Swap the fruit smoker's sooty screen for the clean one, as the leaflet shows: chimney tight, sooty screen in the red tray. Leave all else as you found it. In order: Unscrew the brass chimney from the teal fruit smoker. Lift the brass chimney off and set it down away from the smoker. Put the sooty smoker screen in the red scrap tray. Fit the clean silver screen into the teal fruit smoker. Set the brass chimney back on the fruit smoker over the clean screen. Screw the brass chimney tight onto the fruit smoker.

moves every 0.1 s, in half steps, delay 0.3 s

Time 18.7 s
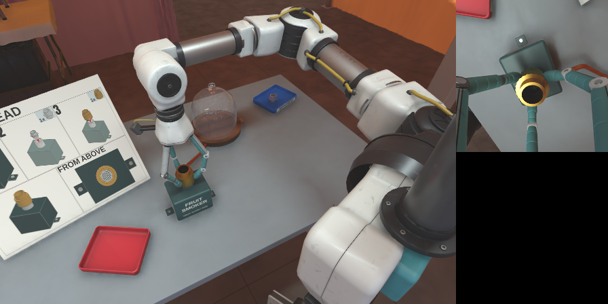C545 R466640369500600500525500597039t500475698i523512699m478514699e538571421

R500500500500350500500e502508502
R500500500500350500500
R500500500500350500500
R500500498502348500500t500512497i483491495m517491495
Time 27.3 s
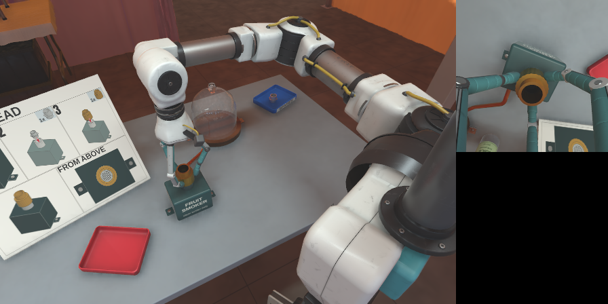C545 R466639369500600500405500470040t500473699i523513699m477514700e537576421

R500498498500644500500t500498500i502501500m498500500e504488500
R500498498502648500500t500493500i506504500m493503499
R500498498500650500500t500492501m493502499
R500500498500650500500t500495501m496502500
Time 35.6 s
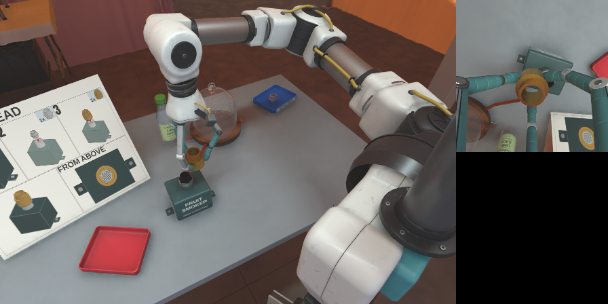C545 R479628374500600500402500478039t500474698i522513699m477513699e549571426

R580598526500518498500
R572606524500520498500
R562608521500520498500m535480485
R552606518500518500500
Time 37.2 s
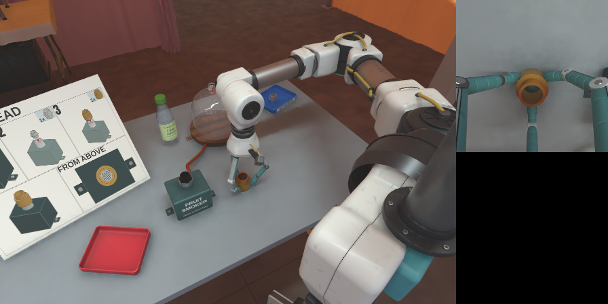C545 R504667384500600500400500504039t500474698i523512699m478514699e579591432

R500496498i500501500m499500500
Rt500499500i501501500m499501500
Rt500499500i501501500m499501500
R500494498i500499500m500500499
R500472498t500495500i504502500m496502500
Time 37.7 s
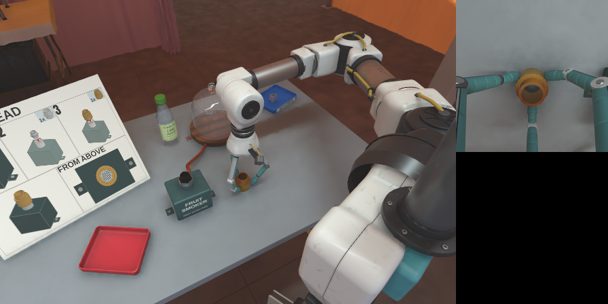C545 R504667384500600500400500504044t500472698i525514699m475515699e579591432

R498444496t500495501m495502500
R494410495500504500500i504503500
R489390491500508500500m498501500
R466384482500512500500
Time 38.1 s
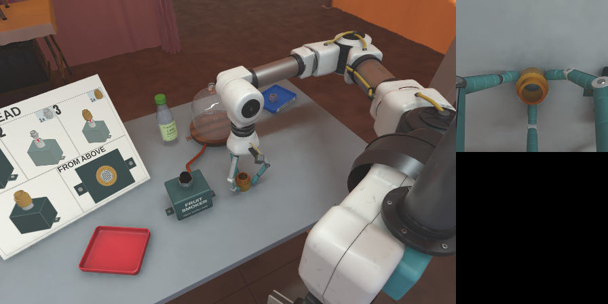C545 R504663384500600500400500504051t500468698i528515699m472516699e579590432

R440390474500512500500e434440493
R417402463500512498500e403446486
R404414460500512498500e392450479
R396424455500512500500e388456472
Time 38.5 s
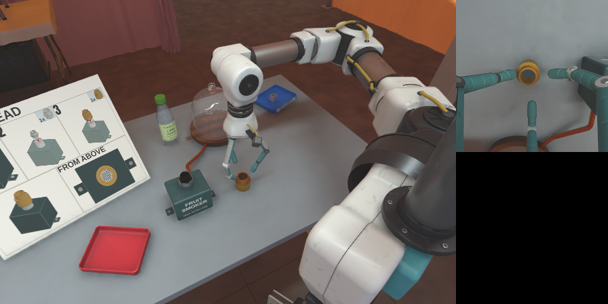C545 R500646383499600500400499510055t500467699i530517699m470517699e573582432

R390430454502514500500
R386444452502514502500
R388458452500512500500
R408486460500512502500
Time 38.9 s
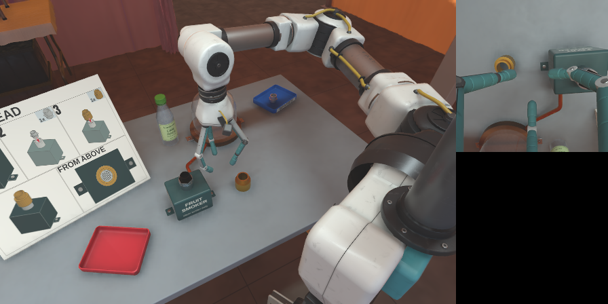C545 R484633377501600500401501516055t500467699i530517699m470517699e554574428

R433508471500512502500
R464518482
hold
hold
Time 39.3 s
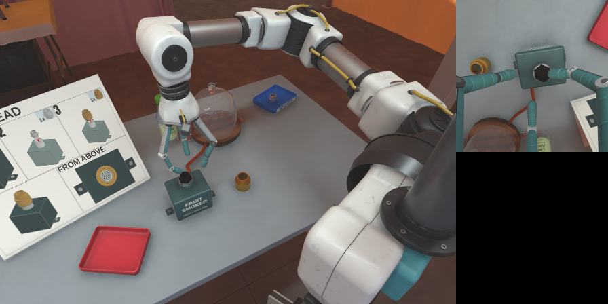C545 R468629370501600500403501523055t500467699i530517699m470517699e539571421

hold
hold
R500516498t500504500i496498500m504498500
R500534498
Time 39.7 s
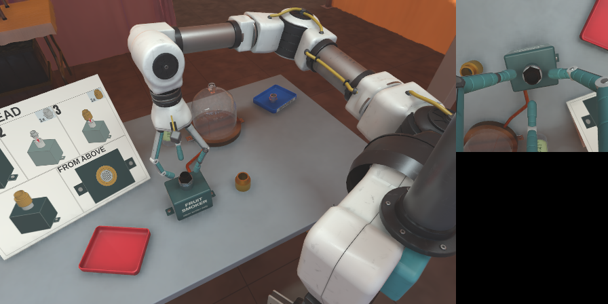C545 R466631369500600500403500525055t500467699i530517699m470517699e537571421

R500548498t500504500m504498500
R500546498t500504500i496498500m504498500
R500532498t500501500i498499500m502498500
Rt500506499i492495498m507495498
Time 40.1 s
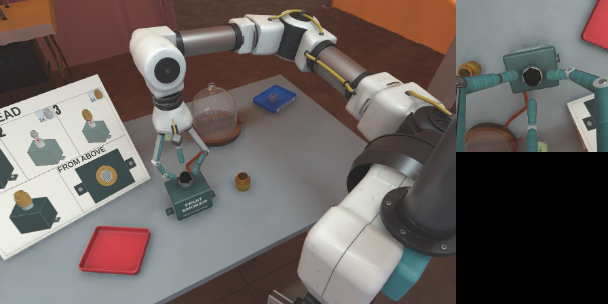C545 R466635369500600500403500525047t500470699i526515699m474515699e538574421

Rt500499500i500500501m499500500
Rt500504499i496497499m504498499
Rt500500501i501500501m500501501
Rt500503501i496498500m503499501
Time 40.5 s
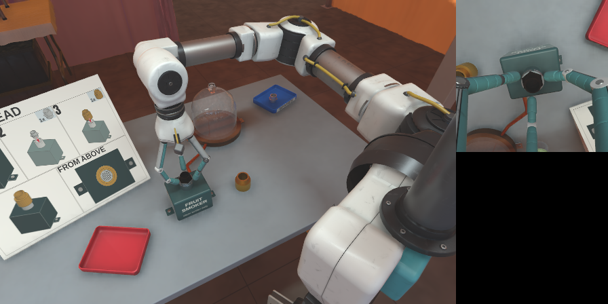C545 R466639370500600500403500525036t500475699i521512698m479512698e538576421

Rt500503501m502499501
Rt500505500i496498500m503498500
Rt500505500i496498500m504497500
Rt500505500m504497500
Rt500505500i497498500m504498500
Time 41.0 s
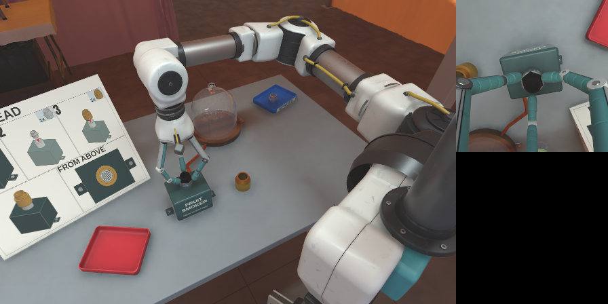C545 R466640370500600500403500525031t500478700i519511699m481512699e538576421

Rt500505500i496498500m504498500
Rt500501500i499499500m501499500
Rt500505498i494496498m506496498
Rt500509496i489493495m511493495
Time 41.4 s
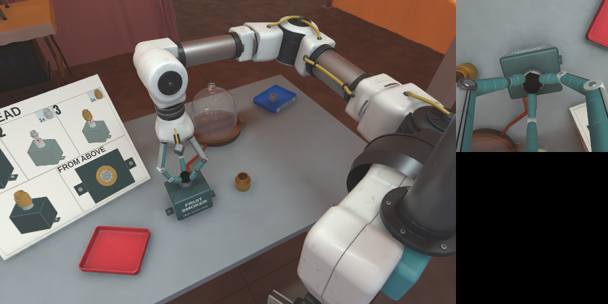C545 R466639370500600500403500525023t500483700i516509699m484509699e538576421

Rt500511496i486492495m514492495
Rm514492495
Ri487492495m513492495
hold
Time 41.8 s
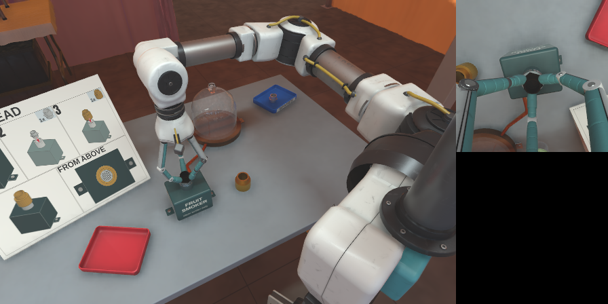C545 R466639370500600500403500525020t500484699i515509699m486509699e538576421

hold
R500476496
R499454494
R489430487
R474424475
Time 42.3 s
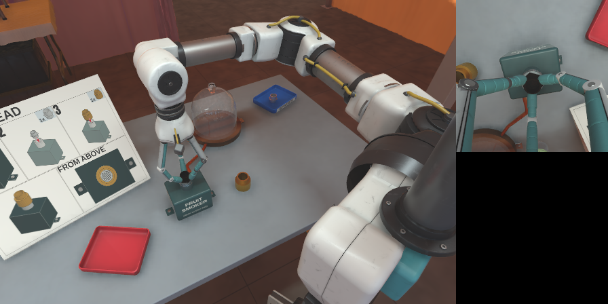C545 R466639370500600500403500525020t500485699i514509699m486509699e538576421

R447440452e444458460
R421470429500502498500e417474443
R404502414
R399526409
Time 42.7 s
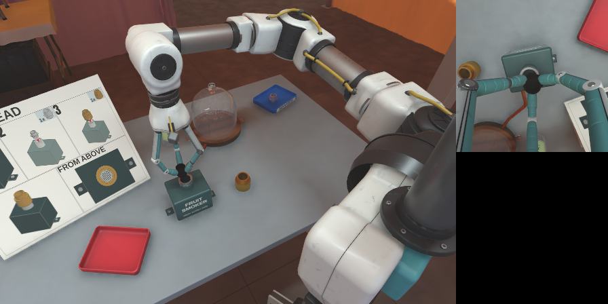C545 R463628367500600500403500525020t500485699i514509699m486509699e534570418

R399542411502502502500
R402554413
R406562416
R408566418
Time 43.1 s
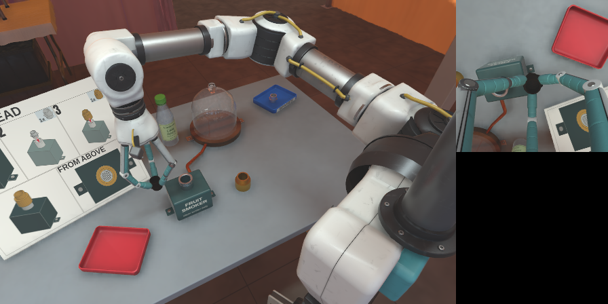C545 R447630353501600500404501526020t500485699i514509699m486509699e517569406

R412570420500502502500
R421574427
R438574443
R460568462
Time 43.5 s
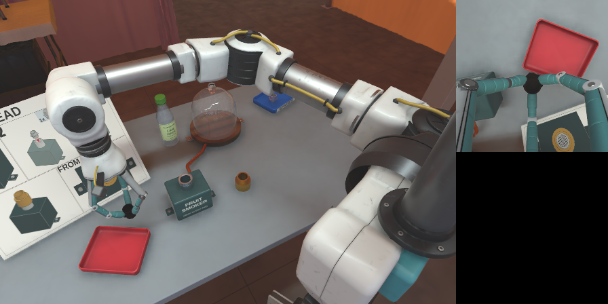C545 R432641340501600500404501527020t500485699i514509699m486509699e504574392

R478546480
hold
hold
R502500498
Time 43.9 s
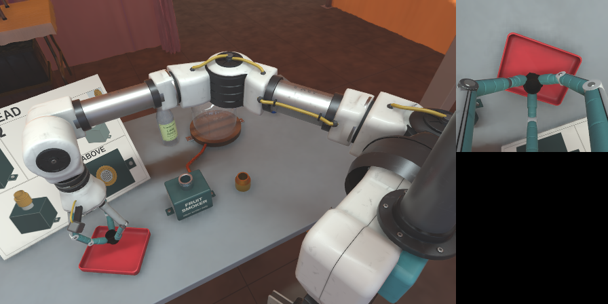C545 R424652333501600500404501528020t500485699i514509699m486509699e497580383

hold
hold
Rt500509497i486493495
hold
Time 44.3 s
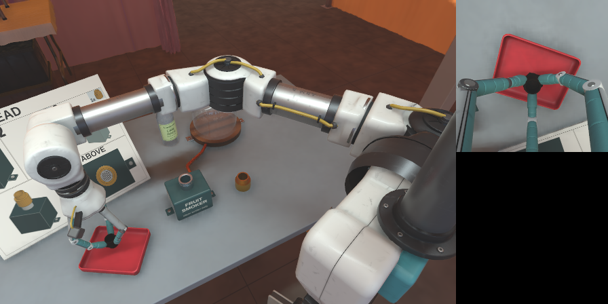C545 R423653333500600500404500528020t500485699i514509699m486509699e497581383

R502498498
hold
hold
R502514498
R502530498
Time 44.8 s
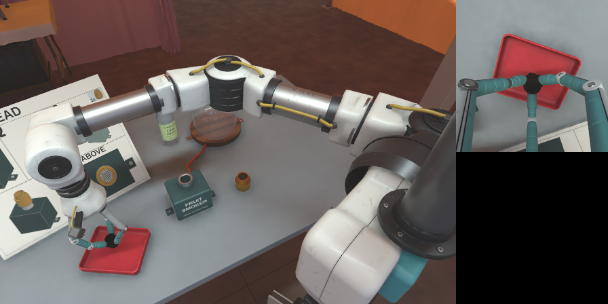C545 R423653333500600500404500528020t500485699i514509699m486508699e497581383

R502544498
R502544498
R502540498
R502532498t500507498i490494496m510494496
R500520498t500502499i497498499m504498499
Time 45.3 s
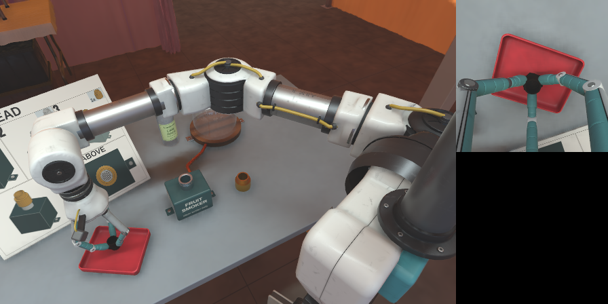C545 R423659333500600500404500528020t500485699i514509699m486508699e497584383

Rt500499500i501500500m499500500
Rt500499500i501501500m499501500
Rt500499500i502501500m498501500
Rt500498500i502502500m498501500
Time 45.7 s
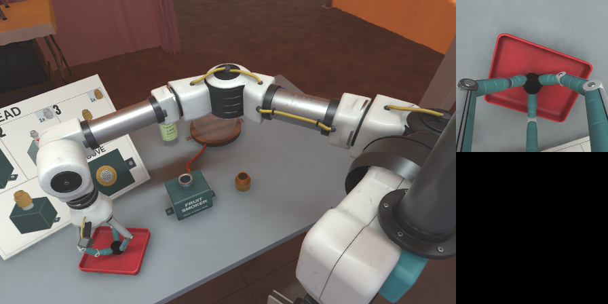C545 R424663333500600500404500528021t500484699i515509699m485509699e497586383

Rt500494500i505503500m495503500
Rt500492500i506503500m494504500
Rt500493500
Ri503501500
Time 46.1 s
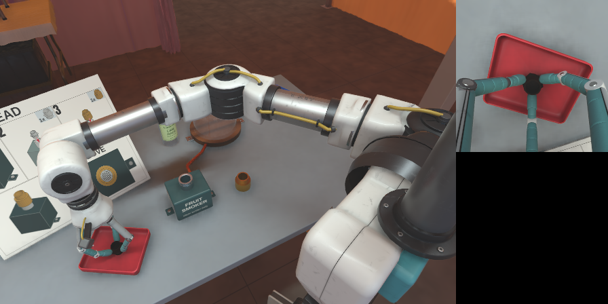C545 R423664333500600500404500528026t500482699i517511699m483510699e497586383

hold
hold
R502470498t500497500i502501500m498501500
R504442502500502500500
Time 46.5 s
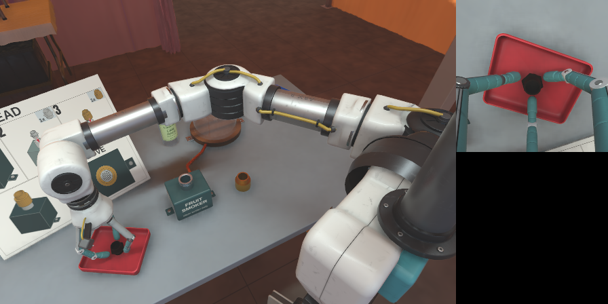C545 R423664333500600500404500528040t500474699i523514699m477513699e497586383

R516416520500508500500
R534406542500514500500
R551412568500520500500
R567420587500522500500
R574430596500522498500
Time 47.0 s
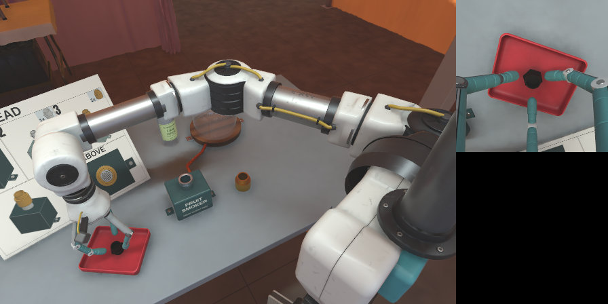C545 R425653335500600500405500531045t500471699i525514699m475514699e499581386

R578432601500522498500
R578434601500522498500
R578436603500522498500
R578438603500522500500
